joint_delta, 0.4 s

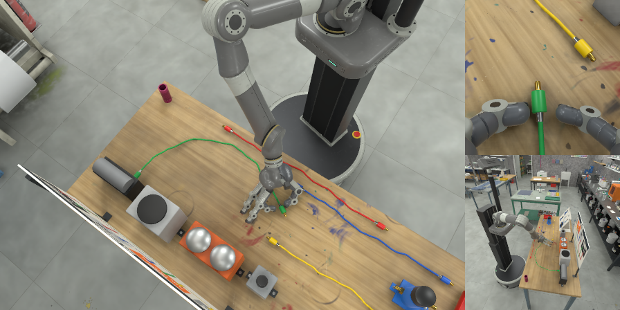R joints 18 70 34 118 -14 -26 39, 546 272 9, 34 58 -74, 91 -40 11, 29, tips 0 -27 157, 30 125 157, 0 25 160, -30 125 157. Torso joints 943. Base. Camera 824 460 1297, -21 -32 -92, -75 66 -7

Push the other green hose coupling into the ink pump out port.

R498501498498502498499491t500503501i500501499m500494500r500500500 B500500500
